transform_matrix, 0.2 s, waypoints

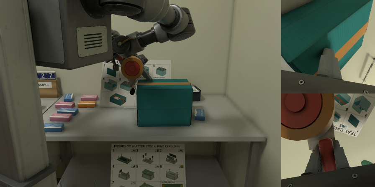R 541 85 333, 89 30 -35, -44 75 -49, 22. L 658 -16 207, -2 -72 -69, -2 -69 73, 0. Base. Camera -464 -610 517, 83 48 -30, 50 -87 -1
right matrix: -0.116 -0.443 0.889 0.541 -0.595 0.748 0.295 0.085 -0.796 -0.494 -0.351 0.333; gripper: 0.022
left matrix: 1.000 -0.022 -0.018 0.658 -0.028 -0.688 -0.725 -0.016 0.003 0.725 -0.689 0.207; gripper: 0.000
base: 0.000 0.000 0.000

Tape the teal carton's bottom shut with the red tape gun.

right matrix: -0.113 -0.440 0.891 0.519 -0.615 0.735 0.285 0.080 -0.780 -0.516 -0.353 0.386; gripper: 0.000
left matrix: 1.000 -0.015 -0.020 0.657 -0.025 -0.697 -0.717 -0.016 -0.003 0.717 -0.697 0.200
